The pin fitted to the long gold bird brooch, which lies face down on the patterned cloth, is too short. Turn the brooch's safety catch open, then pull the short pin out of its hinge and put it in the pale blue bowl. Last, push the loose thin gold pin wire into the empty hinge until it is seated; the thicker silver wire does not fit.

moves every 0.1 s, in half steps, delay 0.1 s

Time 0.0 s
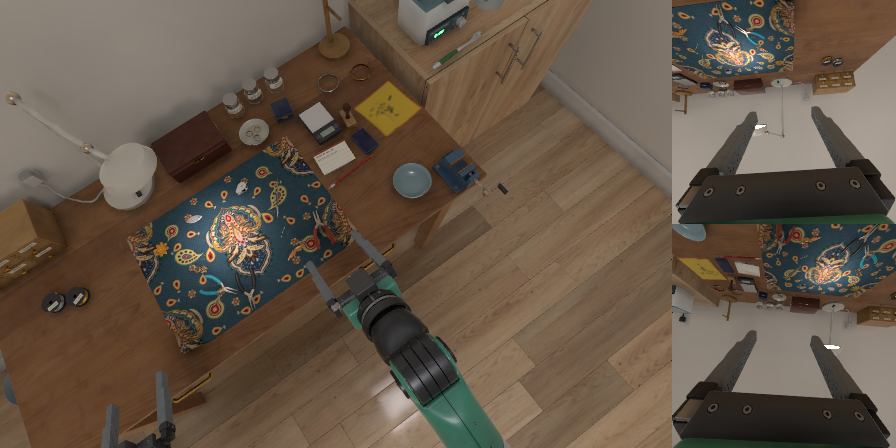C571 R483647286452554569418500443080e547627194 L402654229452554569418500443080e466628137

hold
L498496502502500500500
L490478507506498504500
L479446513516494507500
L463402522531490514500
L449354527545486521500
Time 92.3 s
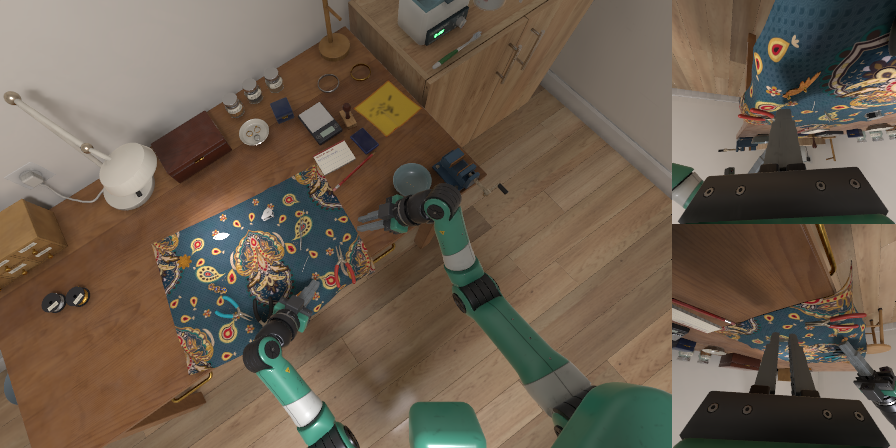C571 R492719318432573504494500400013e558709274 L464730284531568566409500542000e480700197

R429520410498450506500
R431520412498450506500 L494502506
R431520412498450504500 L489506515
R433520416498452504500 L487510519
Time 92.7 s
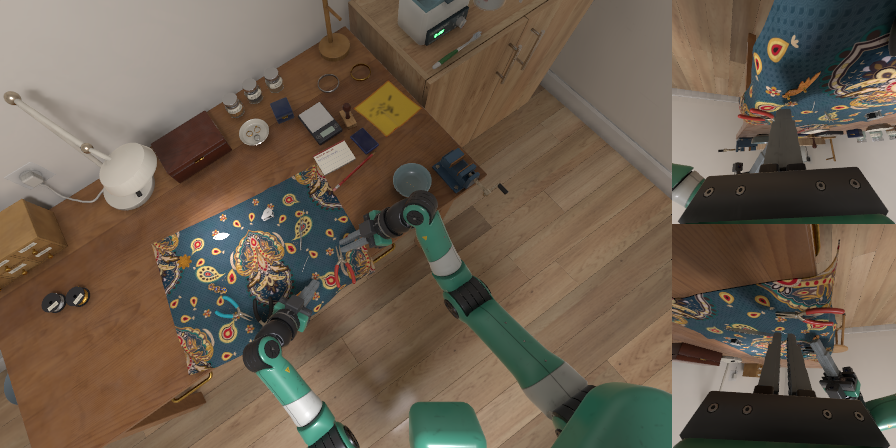C571 R480722305431571486520500402008e553708272 L464730285531568566409500542000e480700197

R439524421498454504500 L487516519
R450534437498462504500 L491516513
R463546454498470504500 L494516506
R474544471498478504500 L498512502
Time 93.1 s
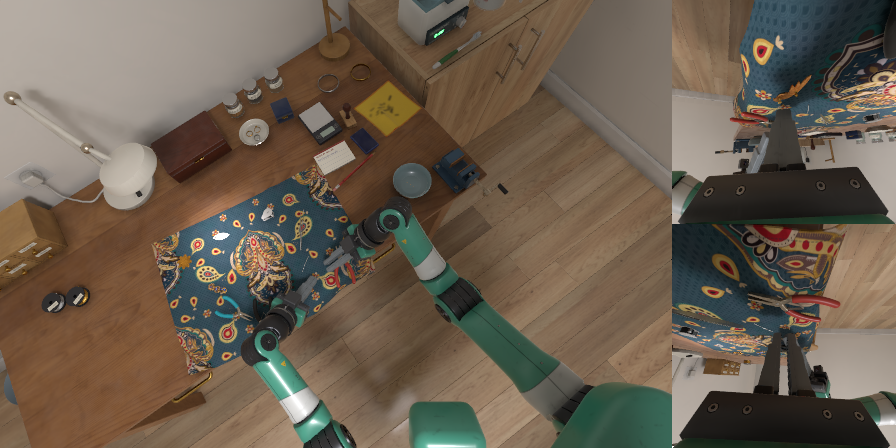C571 R471727293435570469543500410008e547705270 L462732288531568566410500543000e478695198

R485538483
R491524490500492502500
hold
R498506498
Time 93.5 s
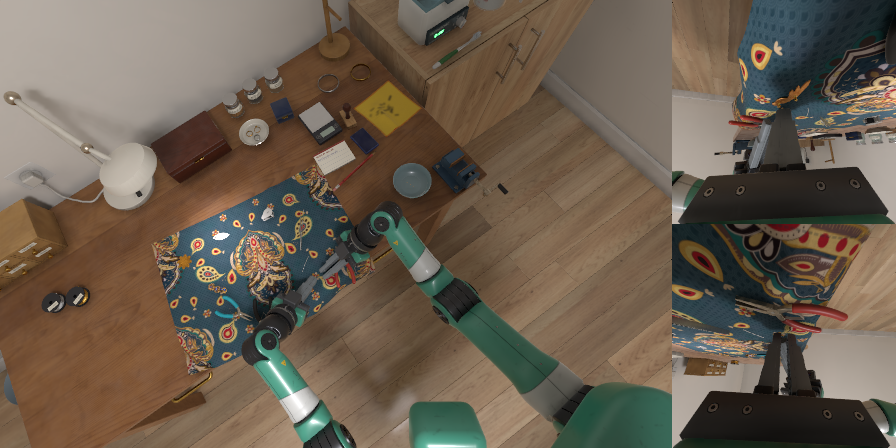C571 R468732290437568464550500413008e545703269 L462733288531568566409500542000e478694198

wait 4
L500502500
L500504500
hold
L500504500
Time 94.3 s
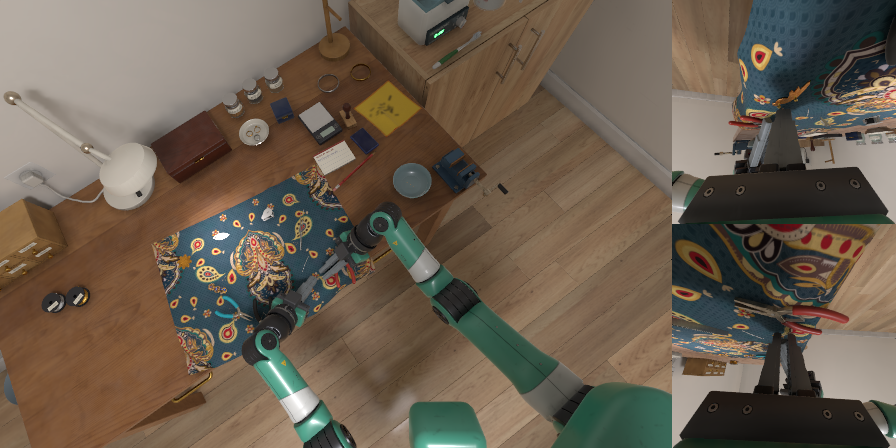C571 R468733290437568464550500413008e545703269 L462733288531568566409500542000e478694198

hold
hold
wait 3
R502504500
R502506500
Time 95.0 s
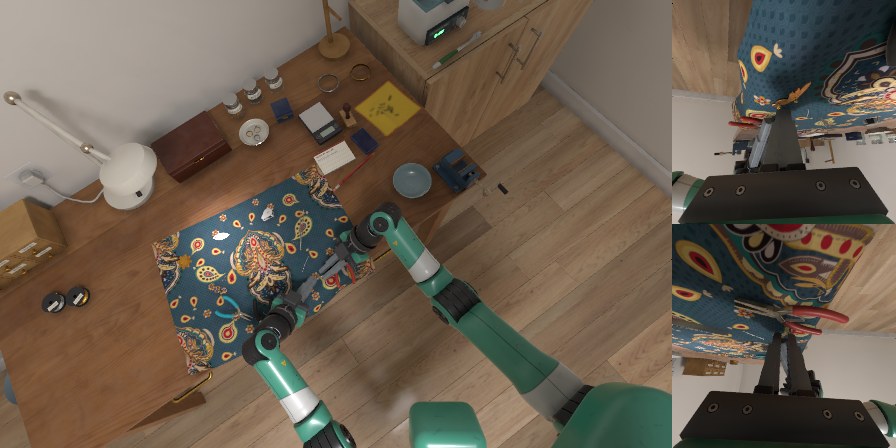C571 R468733290437568464550500413008e545703269 L462734288531568566409500542000e478694198

R502508500
R502506500500502500500
hold
R502504500500502500497
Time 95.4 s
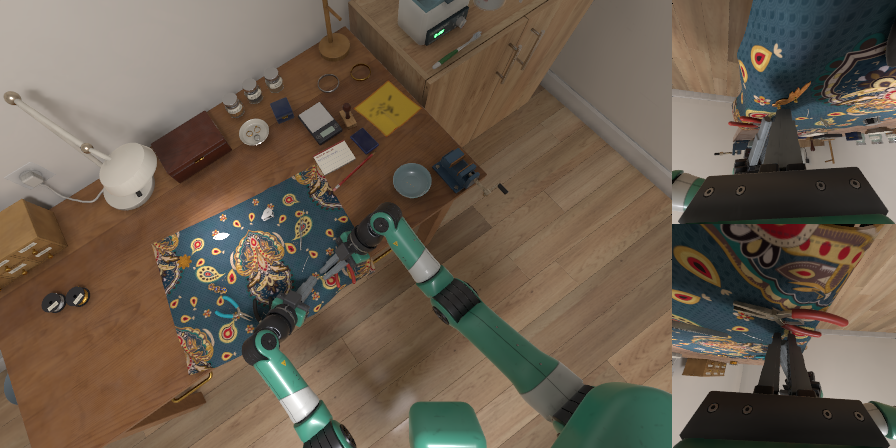C571 R468733290437568464550500413008e545704269 L462734288531568566409500542000e478694198

hold
hold
R502504500500500500507
hold
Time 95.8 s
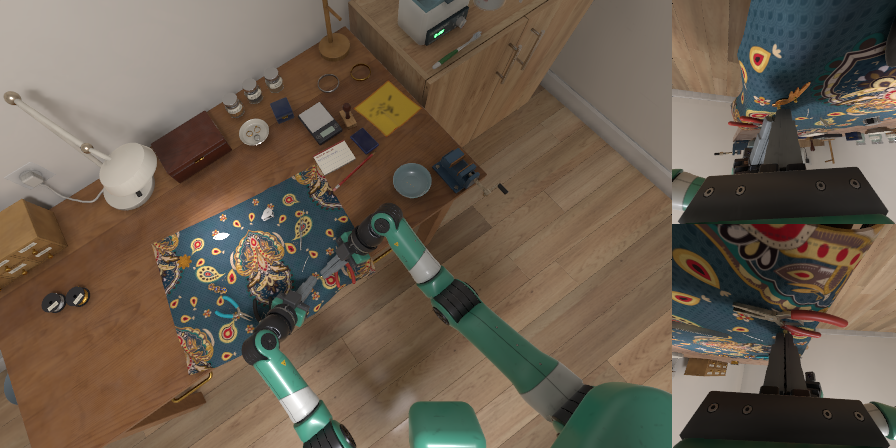C571 R469733290436568464549500413001e546705269 L462734288531568566409500542000e478694198

hold
hold
hold
hold
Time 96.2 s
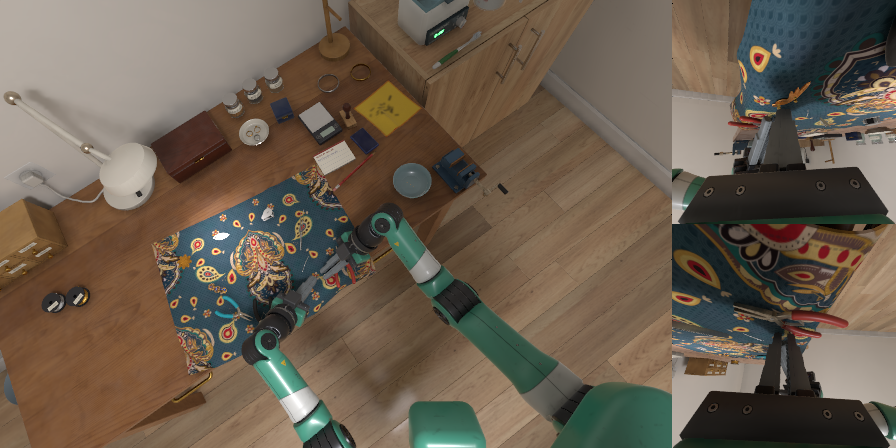C571 R469733291436568464549501413007e546705269 L462734288531568566409500542000e478694198

hold
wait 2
R502504500500500498495
hold
hold
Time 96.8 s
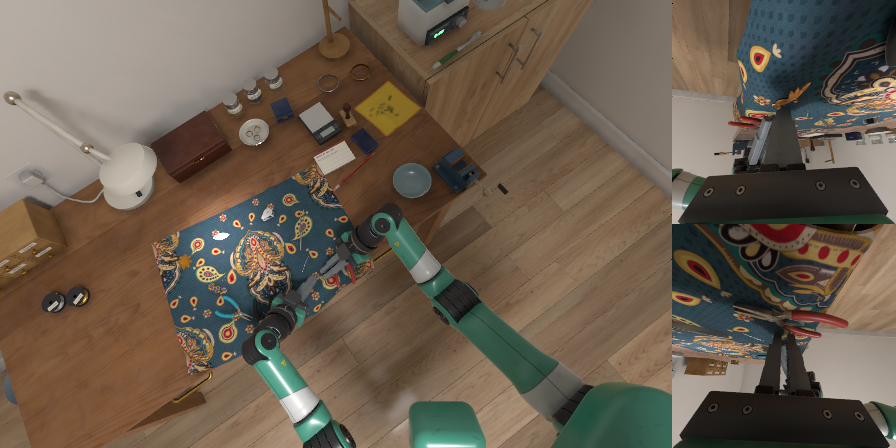C571 R469733291436568464549501413007e546705269 L462734288531568566409500542000e478694198

hold
hold
hold
hold
hold
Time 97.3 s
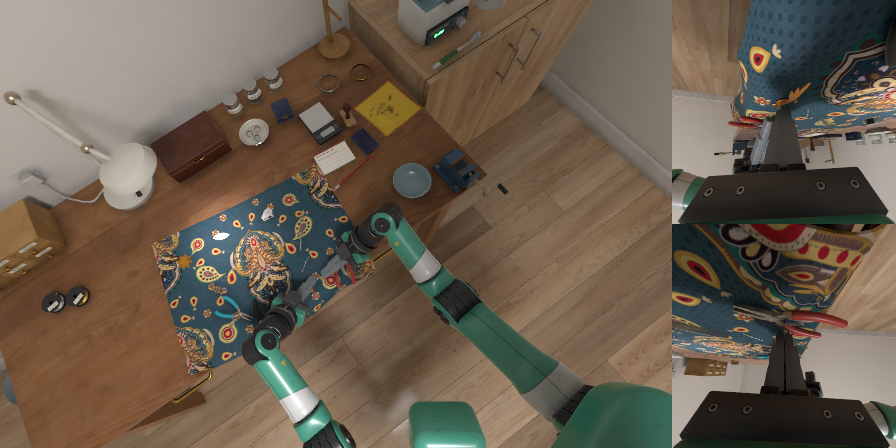C571 R469733291436568464549500413000e546705269 L462734288531568566409500542000e478694198

hold
L500494496500500500510
L498484492
L493474482498502500500
R500502498 L484470475498502500516
R500494498 L476476463498506502500
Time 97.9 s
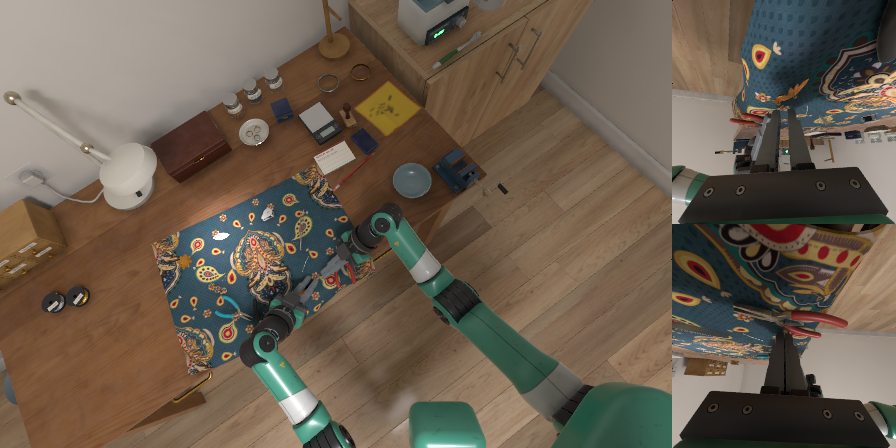C571 R469733291436568464549500413000e546705269 L461731286531568566410500543015e478695198

R500482496 L467486456496508502506
R499472490500508500500 L463494454496508502500
R499466480500516500500 L463496456496508502500
R498474468500524500500 L468498466
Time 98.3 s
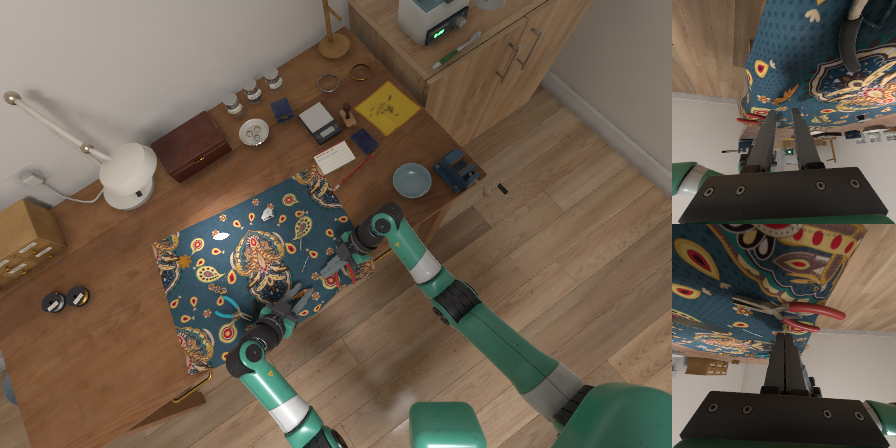C571 R469731290436568465548500412000e545705269 L456729280533570564411500546022e475694196

R498482458500528500500 L478500473498506500500
R496490460500528500500 L485500483498504500500
R496494466498524500500 L491500488498504500503
R497498476498516500500
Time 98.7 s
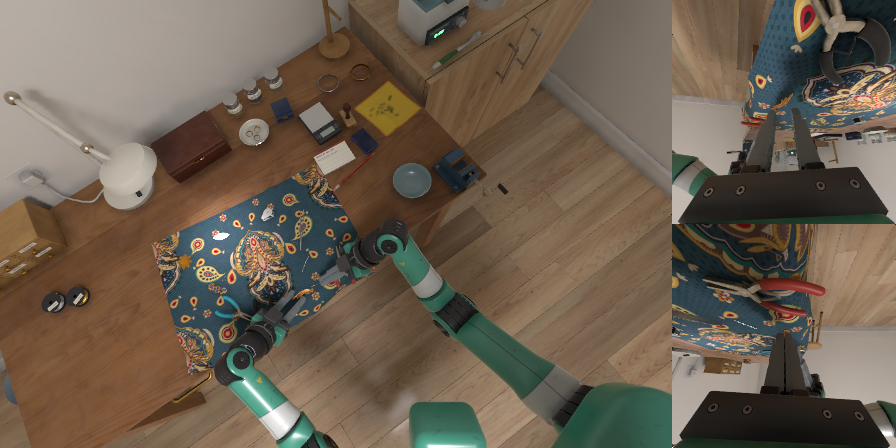C571 R468728284432569475535500406000e546713263 L453729276534570562413500548022e472691194

R499500484498510500500
R500500492
hold
hold
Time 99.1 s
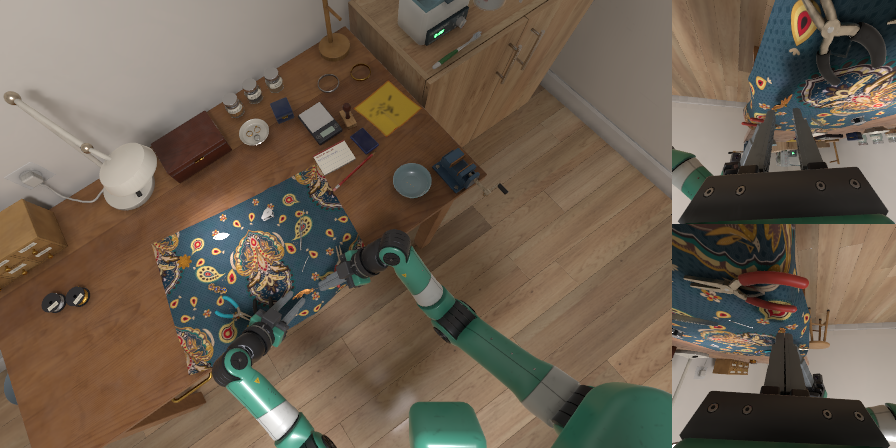C571 R468728282430568479529500404000e547717260 L452729275535571561413500549025e471690194

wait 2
R498500498 L498500498500498500500 B500501499
R496500496500498500500 L496500496 B500502496
R492500494 L492500492500496500500 B500502494
R489500491500496500500 L489500489500496500500 B500502492
R487500491500494500500 L489500487500494500500 B500503489
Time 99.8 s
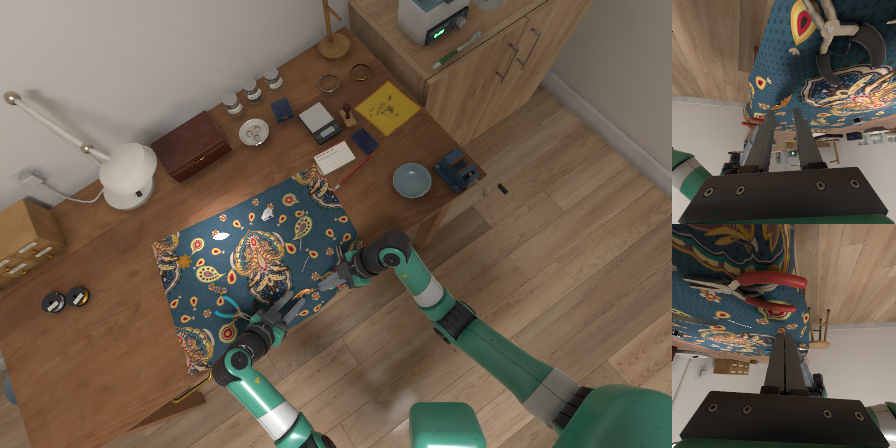C571 R468728282430568479529500404000e547717259 L452729275535571561413500549025e471691194

R483500487500494500500 L485502483500494500500 B501504487
R479500483500492500500 L483502479500492500500 B501504485
R477500481500492500500 L479500477500492500500 B500505483
R477500479500490500500 L479500475500490500500 B500505481
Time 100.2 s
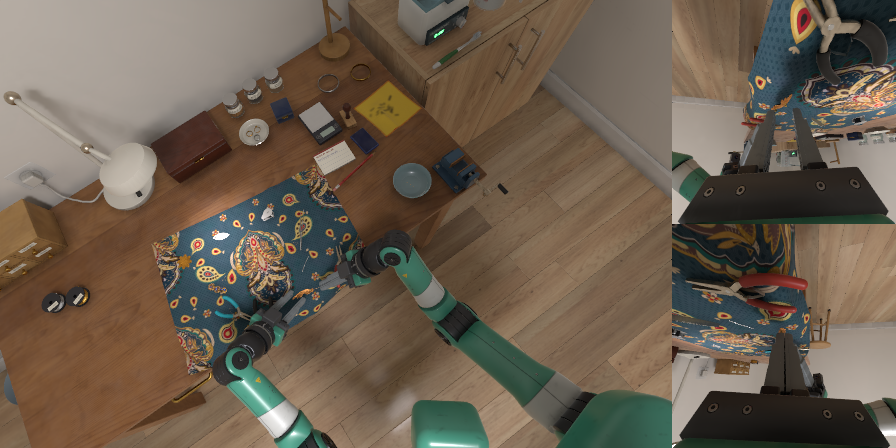C571 R468728282430568479528500404000e547715258 L452729276535571561413500549025e470695194

R475500475500490500500 L476500471500490500500 B500506480
R471500476500488500500 L474500469500488500500 B501506479
R469500476500488500500 L472500468500488500500 B501507477
R468500474500488500500 L472500466500488500500 B501507476
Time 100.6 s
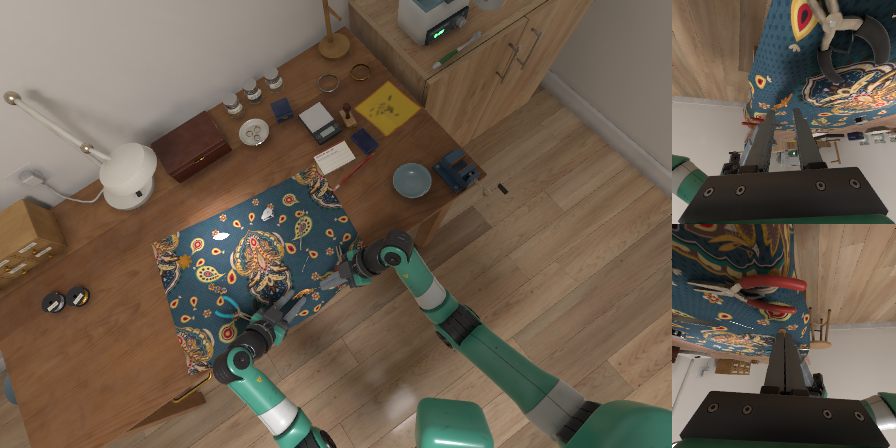C571 R469728282430568479528500404000e547713256 L453729276535571561413500550025e469699194

R468500474500488500500 L470500466500488500500 B500507476
R466500470500486500500 L470500466500488500500 B500507476
R466500472500486500500 L470500466500486500500 B501507476
R466498472500486500500 L470500466500486500500 B501507476
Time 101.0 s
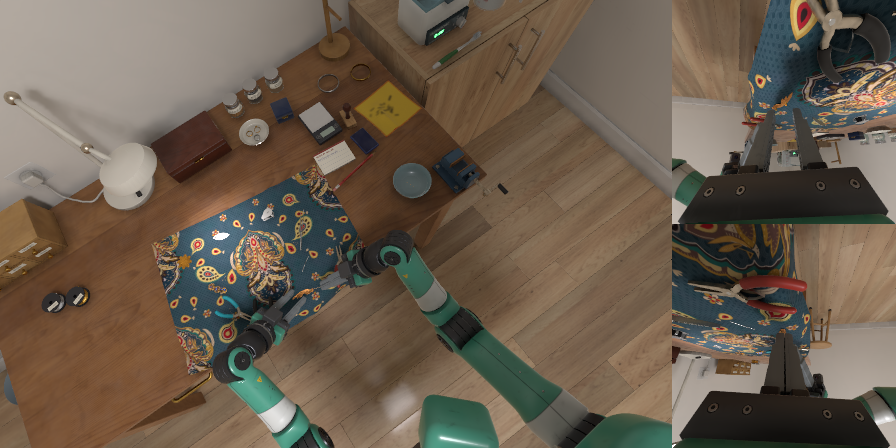C571 R469728282430568480527499404000e547711254 L453729276535571561413500550025e467704195

R466500474502488500500 L470500466500486500500 B501507476
R468500474500488500500 L472502466500488500500 B500506477
R470500474500488500500 L472502466500488500500 B500506478
R473500476500488500500 L474500469500488500500 B501506479
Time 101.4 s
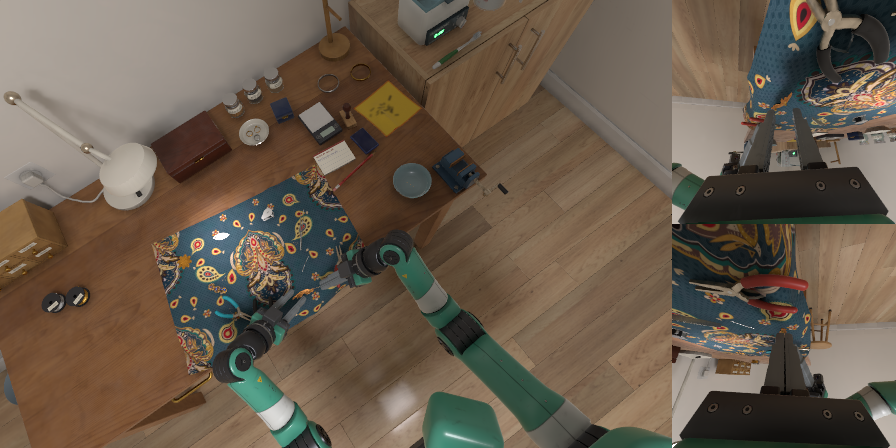C571 R468728282430568480528500404000e547708253 L453729276535571561413500550025e465708195

R473498478500490502500 L474500471500490500500 B501506481
R473500480500490502500 L477500475500490500500 B501505483
R477500479500492500500 L481500477500492498500 B500504484
R481500483500492500500 L483500479500492500500 B500504486
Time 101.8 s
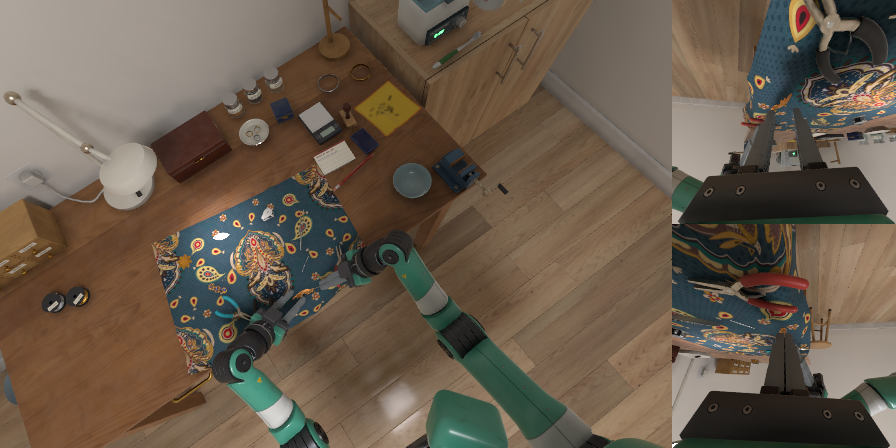C571 R468728282430568480528500404000e547705251 L452729276535571561413500550025e463711196

R483498487500492500500 L485500483500494500500 B500504488
R485500487500494500500 L487500485500494500500 B500503491
R487500491 L489500489 B500502493
L494500492 B500501496
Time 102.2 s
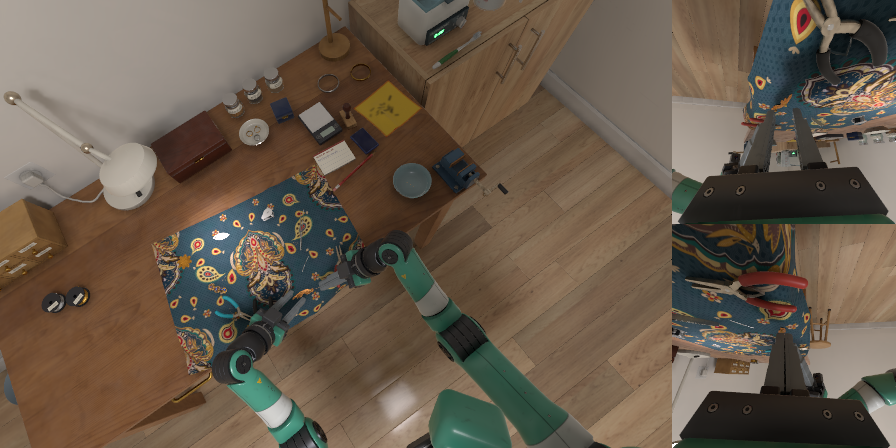C571 R468728282430568479528500404000e546703250 L452729276535571562413500549025e462713196

R496500498500498500500
hold
hold
hold
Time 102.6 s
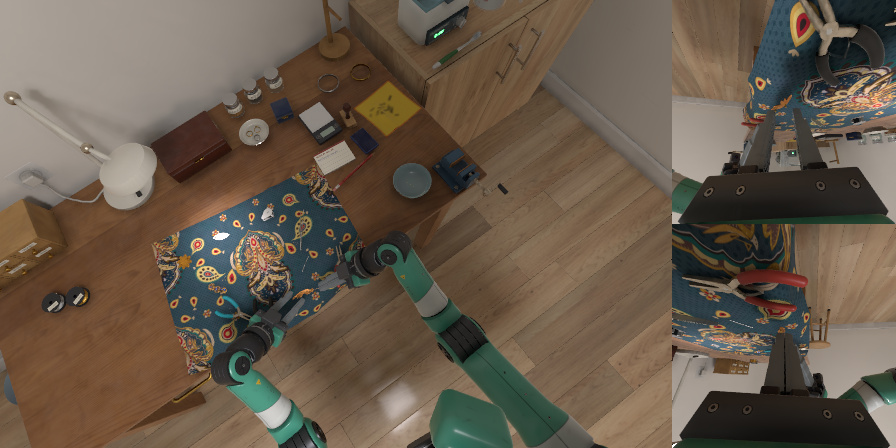C571 R467728281430568479529500404000e546702250 L452729275535571562413500549025e461714196

hold
L500502502500514500500
L500504504500526500500
L500506506500538500500
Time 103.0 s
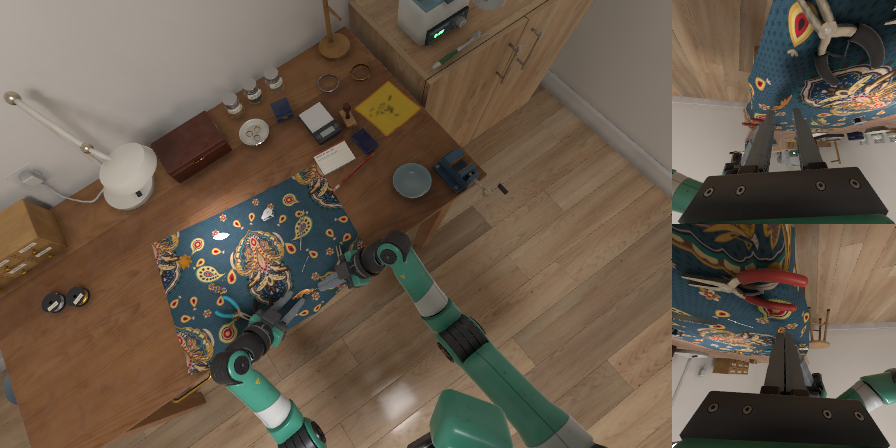C571 R468728281430568479529500404000e546702250 L452729275536571561414500552025e461713196

L498506506500542500500
L498506506500542500500
L500506504500540500500
L500504504500532500500
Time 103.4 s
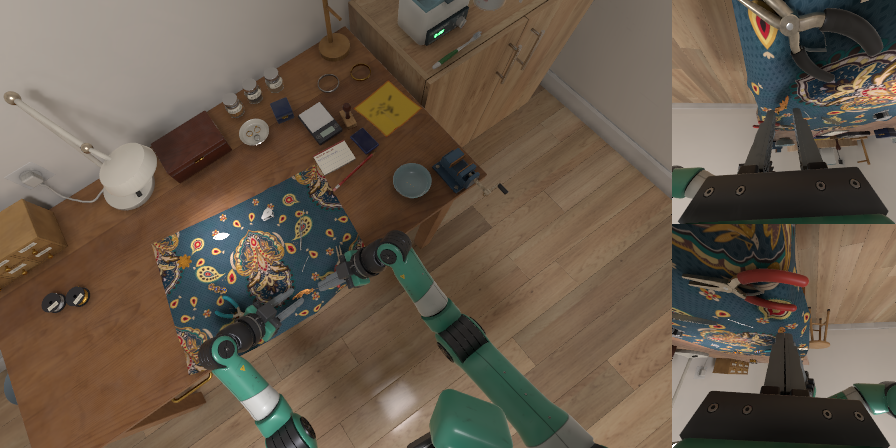C571 R467728282430568479529500404000e546702250 L452730277549571551428500569025e457704199

L500504502500522500500
L500502500500512500500
L500502500500506500500
hold
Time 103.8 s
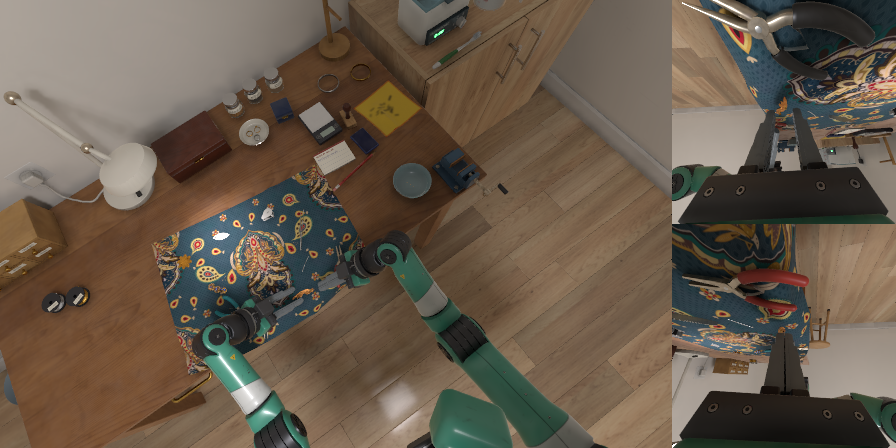C571 R467728282430568479529500404000e546702250 L452730277555570545437500577025e454694203

hold
hold
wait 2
L508506506500498500497
L515512509
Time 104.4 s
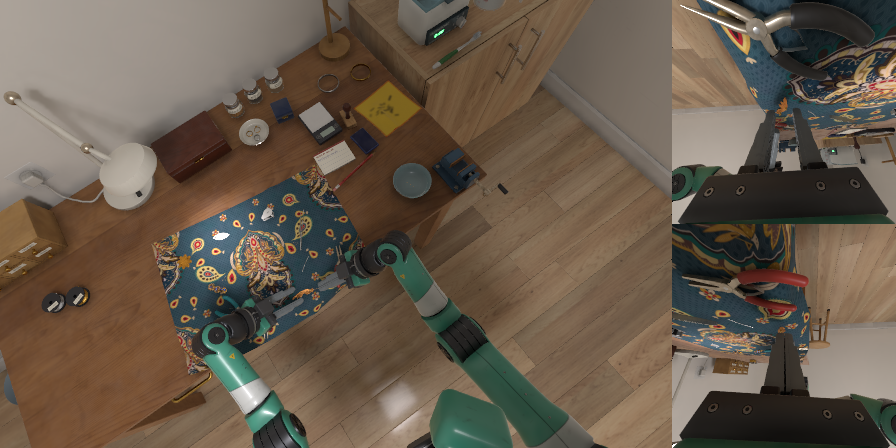C571 R467728282430568479529500404000e546702250 L452731277555571544437500578025e454693203

L515518511
L510516507500498500500
L504512504
L502508502
